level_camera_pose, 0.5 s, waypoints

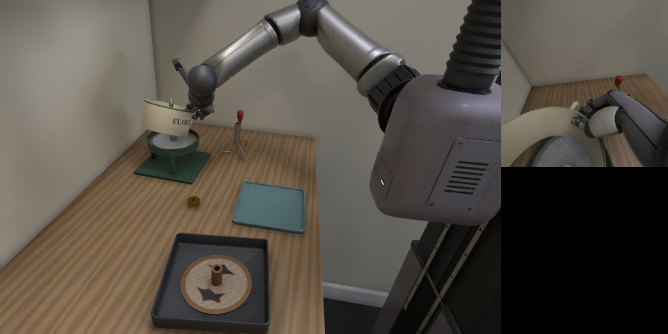R -152 359 855, -63 71 30, 63 25 74, 0, tips 18 36 103, 19 45 105, 3 42 103, -8 36 47. Base. Camera 1359, 4 52 85, 100 -7 0
R462590464437571530563525574000t500500500i500500500m500500500r500500500 B500500500

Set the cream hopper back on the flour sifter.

R462587463436569536552504585000t497526486i497484492m501493497
